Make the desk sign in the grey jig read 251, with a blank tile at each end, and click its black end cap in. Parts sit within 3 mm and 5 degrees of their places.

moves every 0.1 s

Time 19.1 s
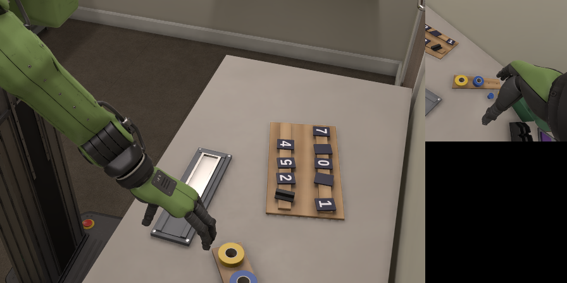C541 R480684408500600500597500474096t515488623i521606624m504606625r487607622e419574404

hold
Rm500498500
Ri498500500m500481499r500489501
Ri496500500m500456485r500458494
Ri495500500m502444462r502436467
Rm502458456r503448447
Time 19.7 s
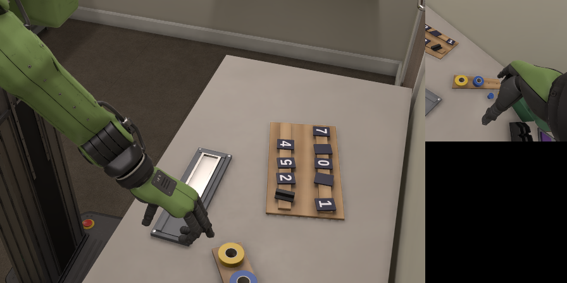C541 R480684408500600500597500474076t515488623i517605624m505553600r488551604e419574404

Ri498500500m502481468r502477456
Rr501496478
Rm500499494r500499493
Rm500500495r500500495
B500500505
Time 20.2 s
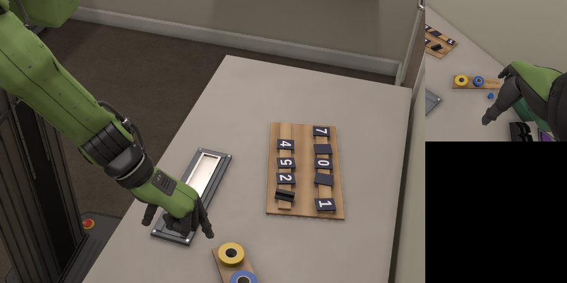C541 R480684408500600500597500474072t515488623i516605624m506543575r490540567e419574404

B502500519
R501500501 B503500538
B504500554
R503500502 B505500563
B505500563
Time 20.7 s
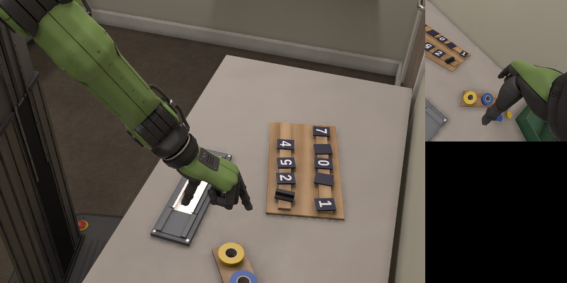C541 R501684425500600500600500491072t515488623i516605624m506543574r490540566e438574410

B505500557
B503500543
B502500525
R499500499
R498500498
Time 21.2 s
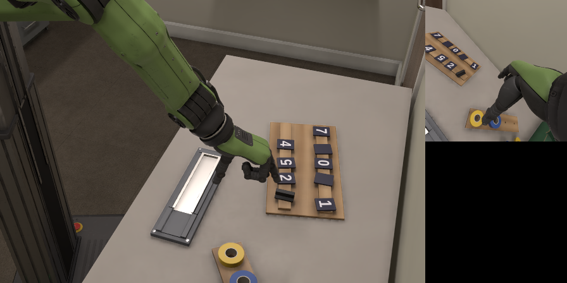C541 R512684438500600500600500502072t515488623i516605624m506543574r490540566e455574418

hold
hold
hold
hold
R497499497501502498500t500507501i500493501
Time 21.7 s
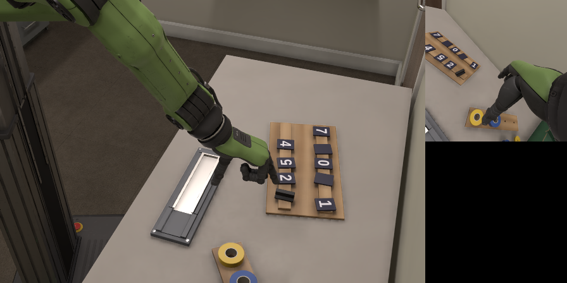C541 R512684437500600500600500501071t515488623i516605624m506543574r490540566e454574417

R492498492502503496500t500512501i500489501
R486496488505506492500t500513501i500488501
R483495486506508488500t500513500i500486500
R484496490506509486500t500512500i500486500
R488498495506509487500t500504500i500496500
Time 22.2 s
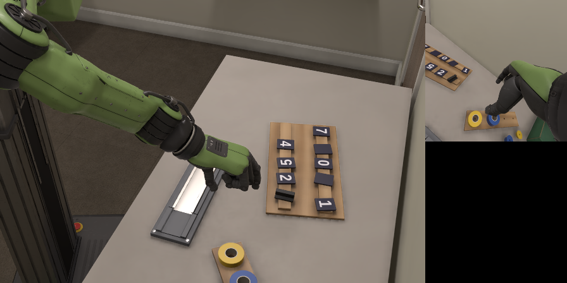C541 R506682432519598508598482488041t515508624i516584625m506543574r490540566e429588402

R494500499504508489500t500516499i500486499m500500498r500500498
R498500501503506492500t500501500i500498500m501500500r501500500
R500500503503506492500t500512499i500487499m500500499r500500499
R502501503503508490500t500498500i500504500m500500501r500500501
R505503505503511489500
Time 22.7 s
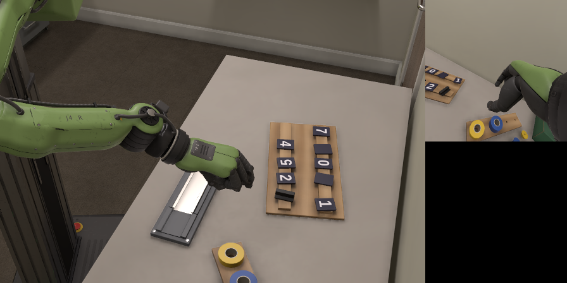C541 R506683432537592510590467473029t515516624i515577625m506543573r490540565e407615400

R510505509502512489500
R518510515502512491500
R525514519502511495500
R531518523502509499500
R535520527502507503500
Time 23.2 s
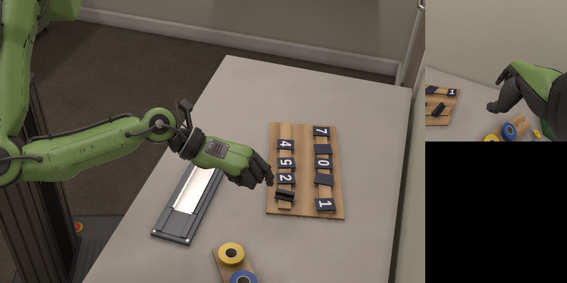C541 R518689441547588505580460455034t515513624i516581625m506543574r490540566e402661426

R538523531502504506500
R539524533502500509500
R538524535501497510500
R537523536501495511500
R537523536501494511500
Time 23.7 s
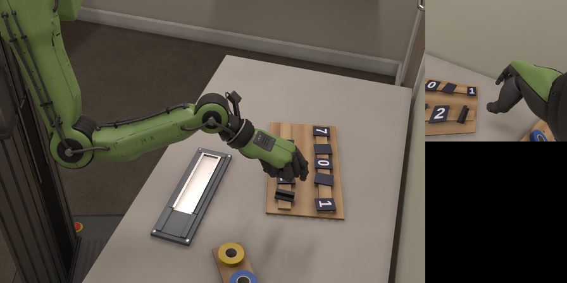C541 R537702459531595508587476457034t515513624i516581625m506543574r490540566e426678459

R537523537501492512500
R538524536501491512500
R538525536501491511500
R536523532501492509500
R533521527502494507500
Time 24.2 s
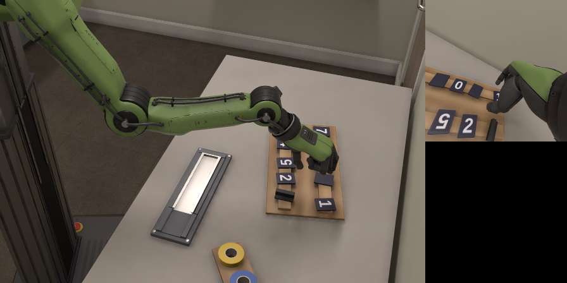C541 R556714477510599513595494470034t515513624i516581625m506543574r490540566e452671476

R526519519502497504500
R518520512502499502500
R509520506
R504518503
R500513500
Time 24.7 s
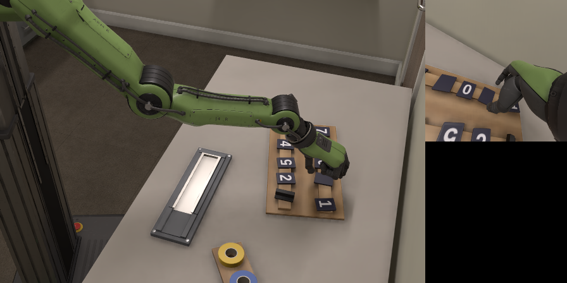C541 R563724483507599516596498472034t515513624i516581625m506543574r490540566e464663480

hold
hold
R500500500500500500500
R500500500
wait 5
R500501500
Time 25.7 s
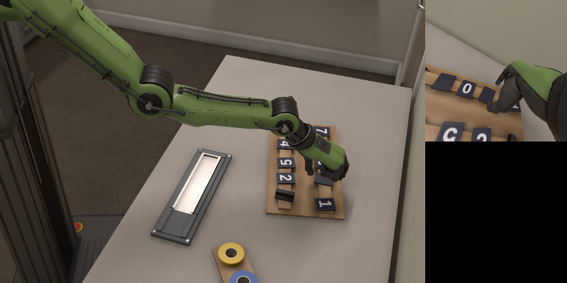C541 R563725482507599516596498472034t515513624i516581625m506543574r490540566e464662480

R500504500
R500507500
R500510500
R500511500
R500510499
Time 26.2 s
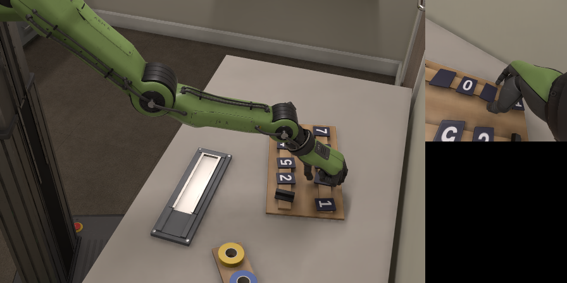C541 R563729482507599516596498472034t515513624i516581625m506543574r490540566e466661480

R500508499
hold
R500501500
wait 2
Rt500506500i500495500
hold
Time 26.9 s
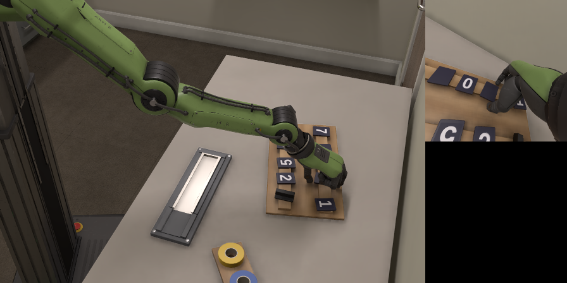C541 R563731482507599516596498472030t515516624i516579625m506543574r490540566e467660480

hold
Rt500504500i500496500
Rt500499500i499500500
Rt500503500i500497500r500500499
Rt500505500i500495500m500500497r500500497
hold
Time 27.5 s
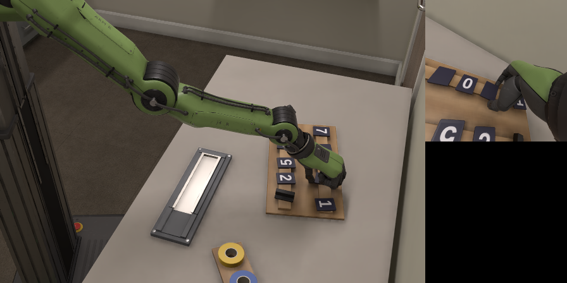C541 R563731482507599516596498472026t515519624i515576625m506543573r490540565e467660480

Rt500507499i501494499m500500497r500500497
Rt500507499i501493499m500500497r500500497
Rm500500497
Rt500507499m500500497r500500497
Rm500500497r500501498
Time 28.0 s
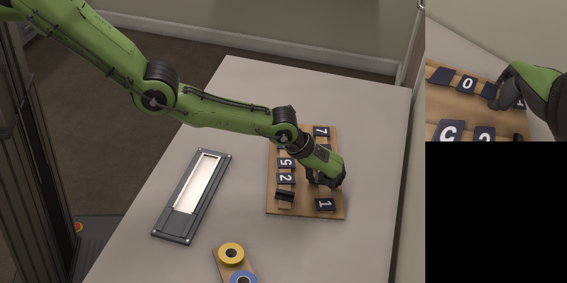C541 R563731482507599516596498472025t515519624i515575625m506544568r490540560e467660480

R500498500
R500492500e500492500
R500483500m500501499r500501499e500483500
R500475500e499478500
R500472500e497480500
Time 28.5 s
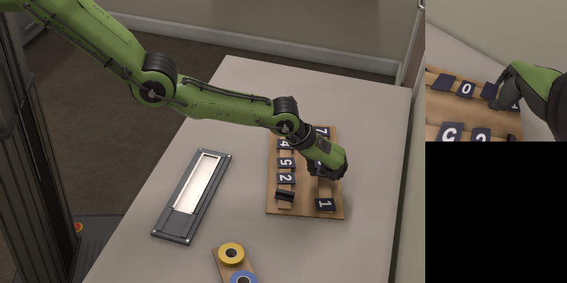C541 R563723482507599516596498472025t515519624i515575625m506544566r490542558e466655480

R500475500e498481500
R500479500e499481500
R499482500e500480500
R500482500e501478500
R500487500e504476500
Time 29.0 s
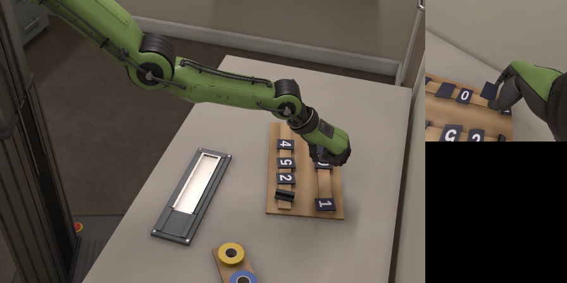C541 R563712482507599516596498472025t515519624i515575625m506544565r490542558e466644480

Re503485500
R500499501
hold
hold
hold
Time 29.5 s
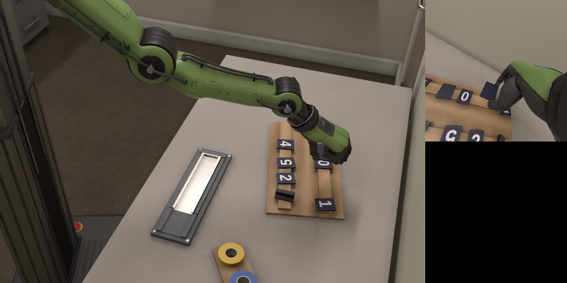C541 R563712482507599516596498472025t515519624i515575625m506544565r490542558e467641480

R496500498500501500500
R490500495500502500500
R478502490500503501500
R467502486500504501500
R457503482499504501500
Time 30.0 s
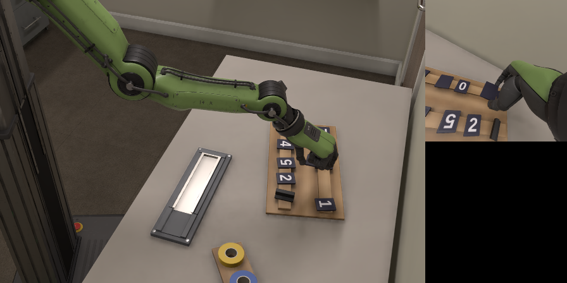C541 R553712477507599516595499467025t515519624i515575625m506544565r490542558e456649478

R452503480499504501500
R451503479498504501500
R451503479498504501500
R451504479497503501500
R451504479497502502500
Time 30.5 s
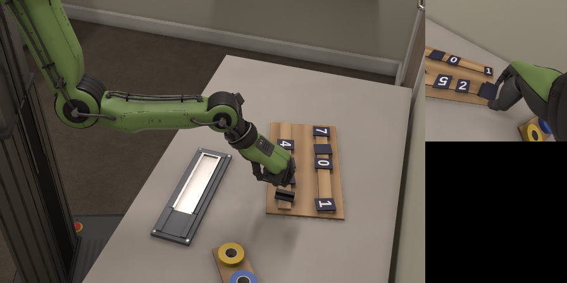C541 R526714466506599511592499461025t515519624i515575625m506544565r490542558e430660470

R451504479496502502500
R451503479496501501500
R451504479495500501500
R451504479495499501500
R451504479496499502500
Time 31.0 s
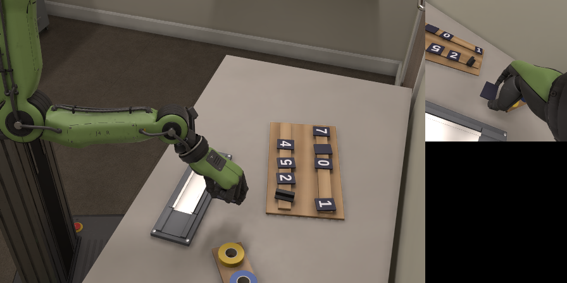C541 R500716454504600503592498461025t515519624i515575625m506544565r490542558e405661459

R450504479496499502500
R450504479496498501500
R452504480497497501500
R458507482498497501500
R466511485499497501500
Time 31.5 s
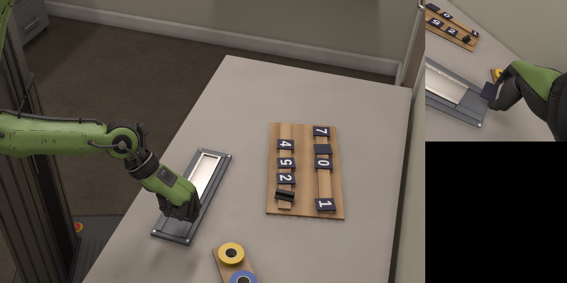C541 R476719444502600498594497465025t515519624i515575625m506544565r490542558e383651445

R479513491
R490513496
R497509500
R499504501500500500500
hold
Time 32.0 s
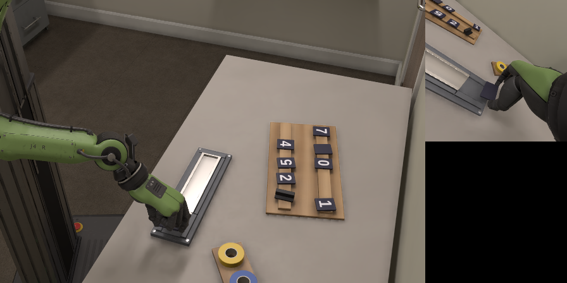C541 R472723442502600498594498466025t515519624i515575625m506544565r490542558e379648443

R500500500
hold
R500505500501500500500
R499510500502501499500
R499513500502502499500
R500513500
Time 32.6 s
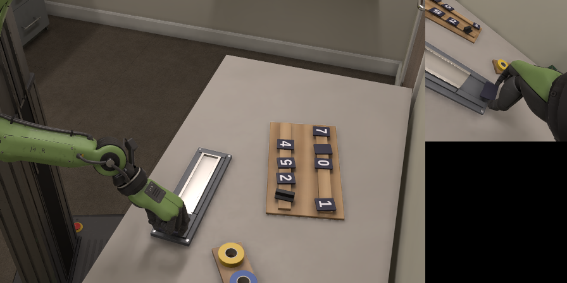C541 R471727442502600500594498465025t515519624i515575625m506544565r490542558e380649444

R500511500501501500500
R500508501t501507499
R500504500
R500501500
R500500500
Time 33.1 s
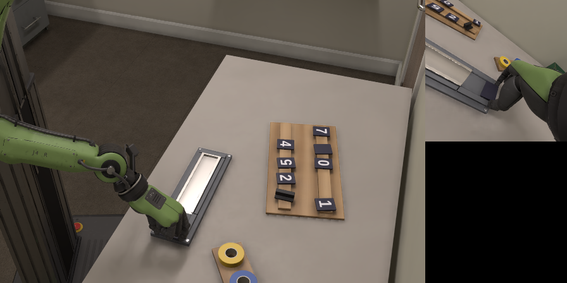C541 R471730442502600501593498464025t514520624i515575625m506544565r490542558e381651446

hold
Rt502505499i500495499
Rt501502500i500498500
R500500500t500499500i500501500
Rt500498500i500502500
R500500499500499499500t500497500i500503500
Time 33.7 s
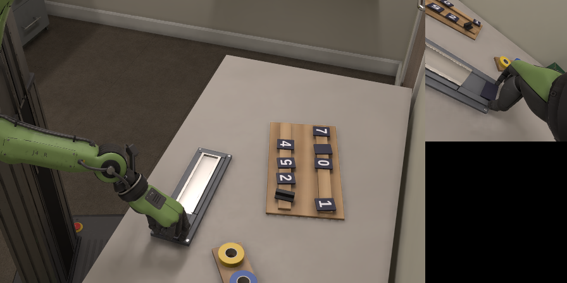C541 R471730442502600501593498464028t514518624i515577625m506544565r490542558e381651446

R499500496499498499500t500496500i500504500
R496499493498496499500t500496500i500503500
R492499491497494498500t500496500i500501500
R487499491497492497500m500500502r500499502
R481500497499493498500m500499505r500499505
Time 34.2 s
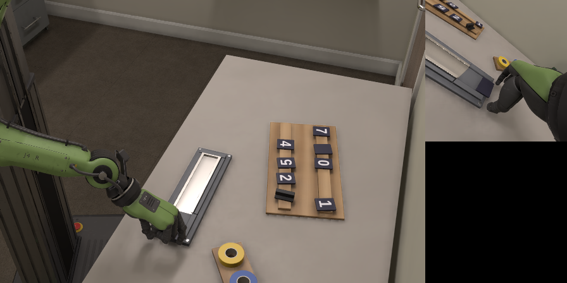C541 R468730439506600498596494473034t514513624i515580625m506544566r490542559e378647443

R479500506501495499500m500500506r500499505
R488500516502497499500t501500500i500501500m500500505r500499505
R498500523502498499500m500500504
R506500528r500500502
R509500529501499500500r500500501
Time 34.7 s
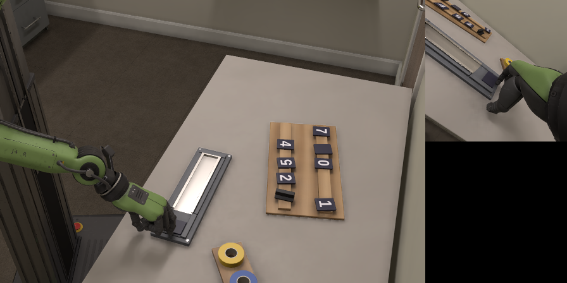C541 R464730447508600501597493478035t515513624i515581625m506544573r490540565e373647446

R510500529501499500500
R509500528502499499500
R508499524
R506498518501499500500
R503493510500500501500
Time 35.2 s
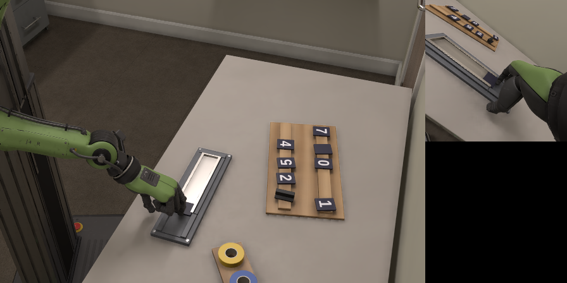C541 R469730460508600503598493480035t515513624i515581625m506544574r490540566e374653457

R501485504500501502500
R504476501500502503500
R510472503499502504500
R523478507498501503500
R536488512
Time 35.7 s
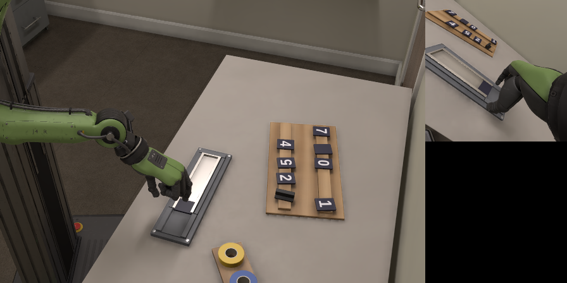C541 R473719462503600501597497477035t515513624i515581625m506544574r490540566e377654457

R547496516499499501500
R553499517499497501500
R556500518499496501500
R555500518499496500500
R555499518500495500500
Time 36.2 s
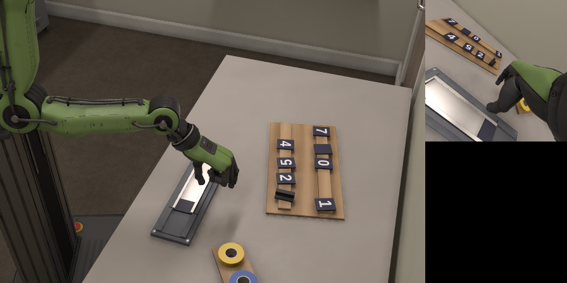C541 R501718470502600500598498482035t515513624i515581625m506544574r490540566e403663470

R555499517499494500500
R555499518499494500500
R555500518499493500500
R553500517499493499500
R549499516498493499500
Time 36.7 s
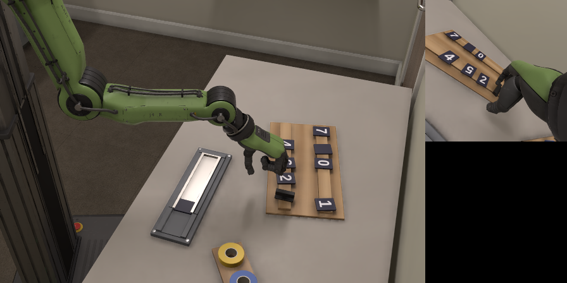C541 R530718480501600498600498494035t515513624i515581625m506544574r490540566e432661479

R536499512498494499500
R523499508499496499500
R510500504
hold
R499500500500500500500
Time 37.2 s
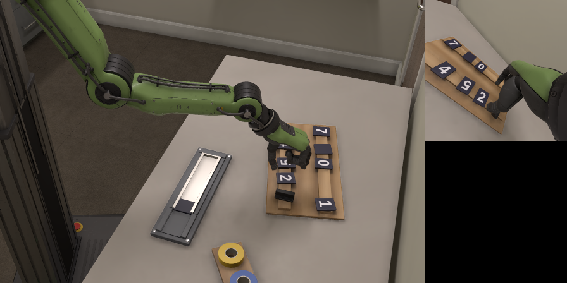C541 R541718483502600497600498500035t515513624i515581625m506544574r490540566e444657481

hold
R500502500
R500508500
R500515500
R499523500
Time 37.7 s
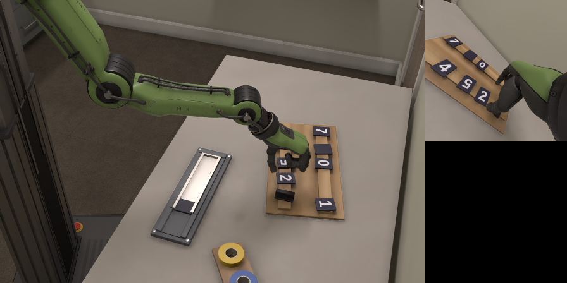C541 R541721483502600497600498500035t515513624i515581625m506544574r490540566e444656481

R500526500
R500522500
R500515500
R500507500
hold
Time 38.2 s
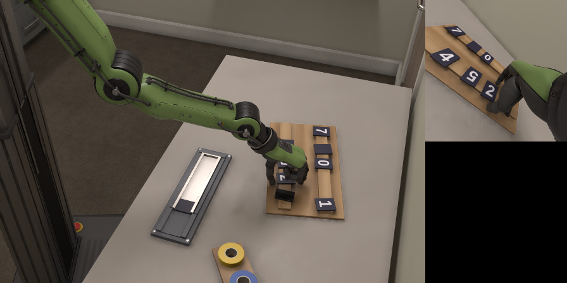C541 R541731483502600497600498500035t515513624i515581625m506544574r490540566e448654482

hold
Rt500504500i500496500
Rt500505500i500495500
Ri500495500
Rt500504500i500495500
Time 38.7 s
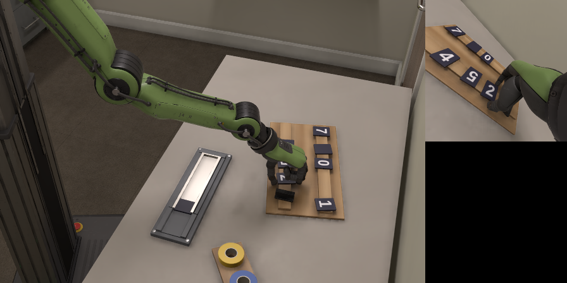C541 R541731483502600497600498500028t515517624i515576625m506544574r490540566e448654482

Rt500504500i500495500
Rt500499500i500500501
Rt500504499i500496499
Rt500506499i500494499m500500497r500500497
Rt500508499i500492499
Ri501493499m500500497r500500497
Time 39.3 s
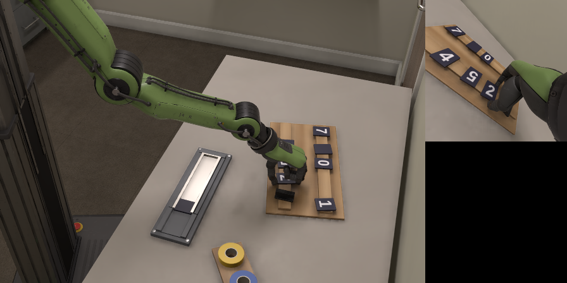C541 R541731483502600497600498500026t515518624i515574625m506544571r490540563e448654482

Rm500500497r500500497
Rm500500497
Rm500500497r500500497
R500499500
R500493500m500500497r500501498
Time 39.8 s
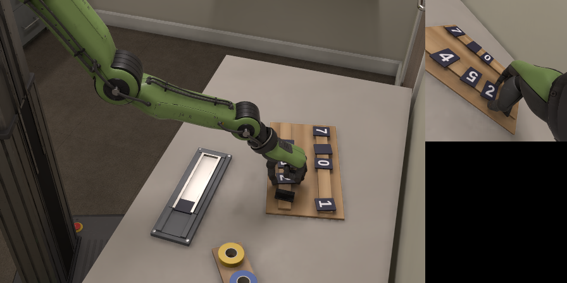C541 R541731483502600497600498500026t515518624i515574625m506544567r490540559e448654482

R499486500
R497476499500501500500
R493470496500502500500
R482475489501504501500
R471486482501507501500
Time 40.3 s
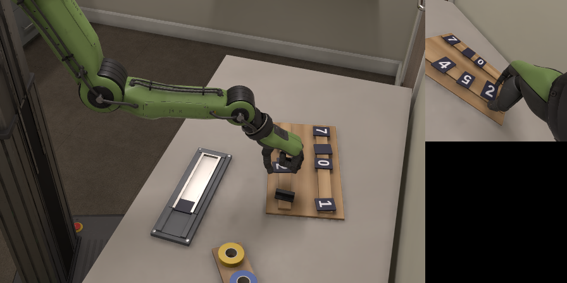C541 R535719480502600497600498496026t515518624i515574625m506544565r490541558e440658480

R460495476501509501500
R453499472501510501500
R450501470500510501500
R450500470500509500500
R450500470499509500500
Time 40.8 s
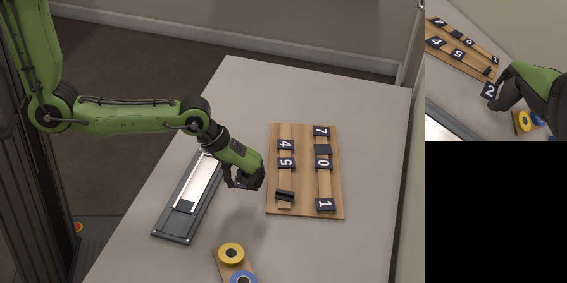C541 R511718465501600498598499479026t515518624i515574625m506544565r490541558e416663469

R450500469499508500500
R450501469499507500500
R449501470499505500500
R449501470499504500500
R451501471499504500500
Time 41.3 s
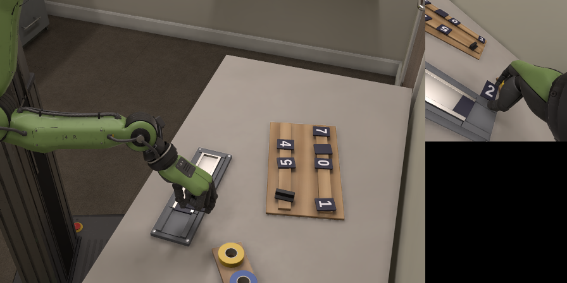C541 R484718449501600496595498468026t515518624i515574625m506544565r490541558e390656452

R459505475500503500500
R468510480501501500500
R481515488501500500500
R491516494501500500500
R498511499
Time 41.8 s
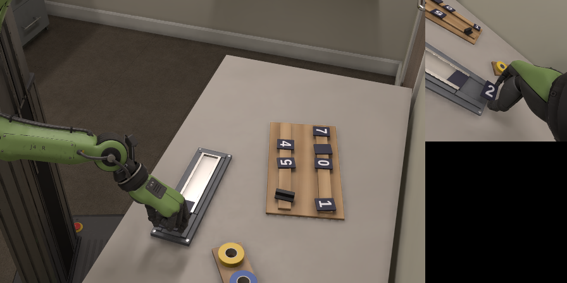C541 R472724442502600498594498467026t515518624i515574625m506544565r490541558e379649443

hold
hold
hold
R500503500501501500500
R500507500501501499500t501507499r500501500
R500511500502501499500
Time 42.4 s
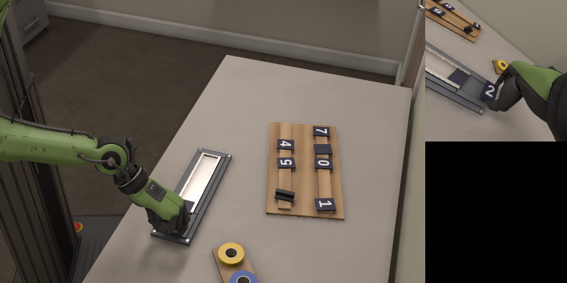C541 R472726442502600499594498466026t515518624i515574625m506544565r490541558e380649444

R500511500502501499500
R500510500
R500507500
R500503500
R500501500
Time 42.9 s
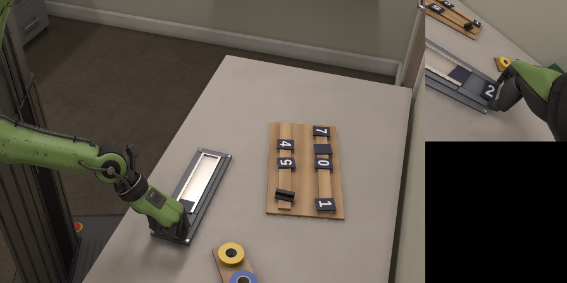C541 R472730442503600501594498465026t515518624i515574625m506544565r490542558e381651446

hold
hold
Rt501505500i500495500
Rt501502500i500498500
R500500499500500499500t500499500i500501500
R500500499500499499500t500498500i500502500
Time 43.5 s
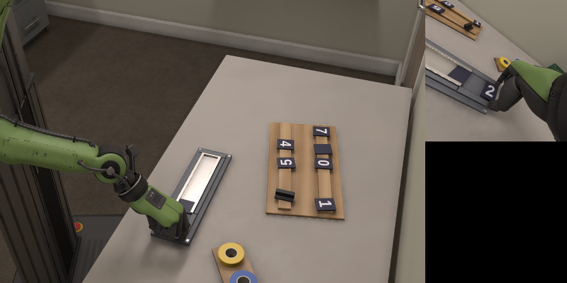C541 R472730442503600501594497465027t515517624i515576626m506544565r490542558e381651446

R498500496499498499500t500496500i500503500
R496500493498496499500t500495500i500504500
R490499490497494498500t500495500
R485499491498493498500m500500501r500500501
R481499498499494498500t500499500i500501500m500500505r500499504
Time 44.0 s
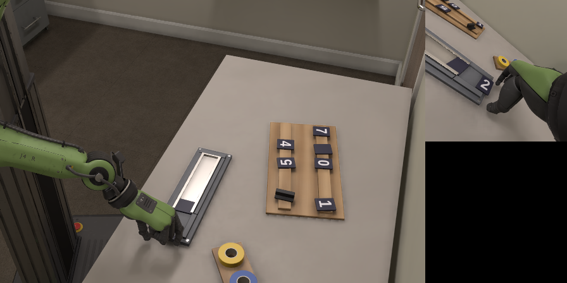C541 R467730438506600498596493474035t515512624i515580626m506544566r490542559e377647442

R480500508501495499500i500501500m500500506r500499505
R489500517502497499500m500500506r500499505
R499500523m500500504r500499504
R507500527501499500500m500500503
R509500528501499500500
